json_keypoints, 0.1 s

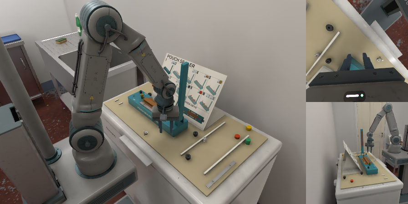R 379 -58 100, 0 1 -100, -76 65 0, 35. Base. Camera -73 -601 764, 48 66 -58, 78 -62 -6
{"arm": {"points": [378.9, -58.6, 219.8, 400.3, -75.7, 99.8, 358.6, -39.7, 99.9]}, "base": [0.0, 0.0, 0.000]}

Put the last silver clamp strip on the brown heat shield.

{"arm": {"points": [382.6, -106.1, 211.5, 400.4, -126.7, 91.4, 364.6, -85.0, 91.6]}}
